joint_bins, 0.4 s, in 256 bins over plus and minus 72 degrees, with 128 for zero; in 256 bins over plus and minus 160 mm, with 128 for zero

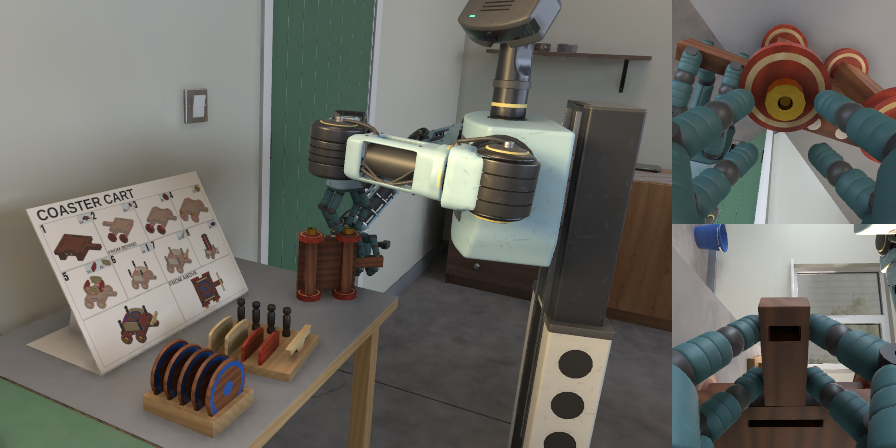R joints 71 62 -122 86 -3 86 41, 305 -190 76, -40 91 0, 0 0 100, 19, tips 18 -17 130, 19 18 130, -19 18 130, -19 -17 130. L joints 93 -13 -89 76 -87 91 133, 362 -159 171, -1 1 -100, 73 68 0, 33, tips 18 25 131, 19 -25 131, -19 -24 130, -19 24 131. Torso joints 684. Base. Camera 157 1051 533, 17 -94 -28, -98 -20 5

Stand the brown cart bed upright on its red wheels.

128 128 128 128 128 128 128 10 128 128 128 128 128 128 128 128 128 128 128 128 128 129 128 129 128 127 133 76 128 128 128 128 128 128 128 128 128 128 128 128 128 128 128 128
